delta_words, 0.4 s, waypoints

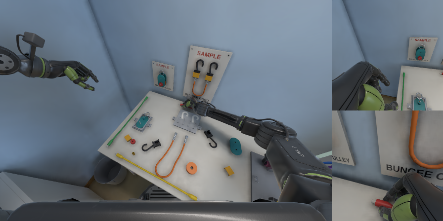R 129 594 553, -55 77 31, 40 -8 91, 2, tips 17 33 124, 16 57 126, 7 43 71, -9 40 64, -21 39 58. L -299 278 377, 51 86 6, 9 1 -100, 22, tips 15 -21 124, 15 -73 125, 6 -43 74, -10 -40 66, -22 -39 60. Base. Head 0 50. Camera 1389, 0 77 64, 100 0 0

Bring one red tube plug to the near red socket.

R left 1 up 5 near 2 tipaway 0 close 2t501525490i505475488m500500497r500500496l501500497 L right 0 close 1t500500500i500501500m500500500r500500500l501500499 B500500500
